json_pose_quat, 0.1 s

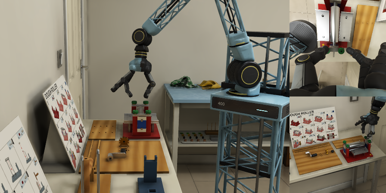R 411 -393 1033, 21 9 -97, 65 -76 7, 54, tips 0 -40 175, 30 125 157, 0 38 178, -30 123 159. Base. Camera 1805 712 1404, -78 -59 -21, -61 79 2
{"arm": {"position": [0.411, -0.393, 1.033], "rotation": [0.007, -0.930, -0.349, -0.116], "gripper": 0.054, "thumb": [0.000, -0.040, 0.175], "index": [0.030, 0.125, 0.157], "middle": [0.000, 0.038, 0.178], "ring": [-0.030, 0.123, 0.159]}, "base": [0.000, 0.000, 0.000]}

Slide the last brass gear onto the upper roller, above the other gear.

{"arm": {"position": [0.460, -0.367, 1.035], "rotation": [0.013, -0.931, -0.348, -0.115], "ring": [-0.030, 0.124, 0.157]}}
